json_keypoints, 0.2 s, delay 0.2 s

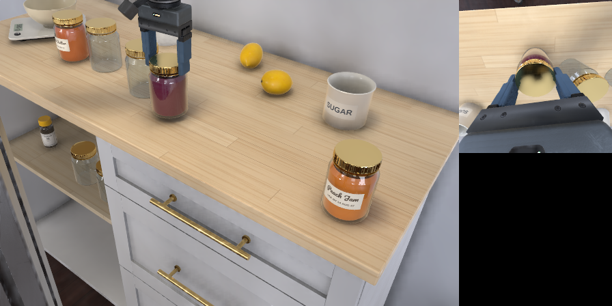R 687 -465 124, 0 1 -100, 71 70 0, 72. Camera -153 -339 524, 76 -24 -60, -28 -96 3
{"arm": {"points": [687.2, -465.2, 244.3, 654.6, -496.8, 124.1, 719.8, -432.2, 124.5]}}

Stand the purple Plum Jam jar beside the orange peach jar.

{"arm": {"points": [687.1, -465.7, 262.4, 658.3, -494.1, 142.3, 716.4, -436.4, 142.6]}}
